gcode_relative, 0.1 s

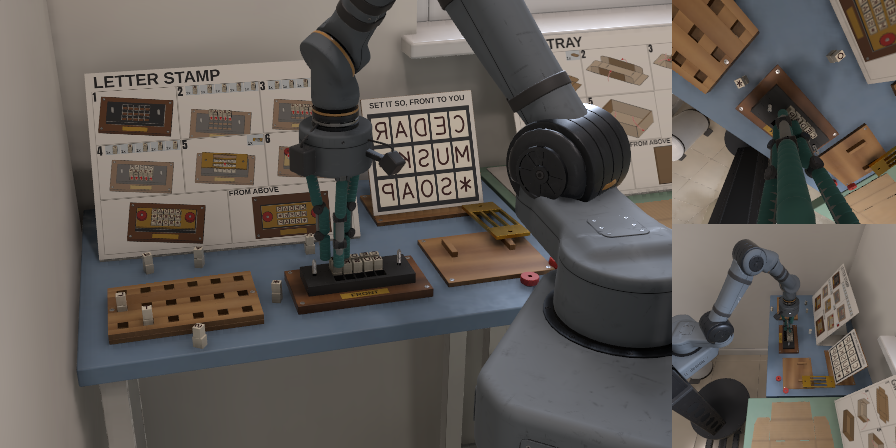R 497 -219 61, 2 -1 -100, 65 -76 2, 17. Base. Camera -56 813 658, 43 -80 -43, -89 -46 -2

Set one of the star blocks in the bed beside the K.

G91 G1 X0.0 Y0.0 Z0.0 A0.0 B0.0 C0.0 S25.7
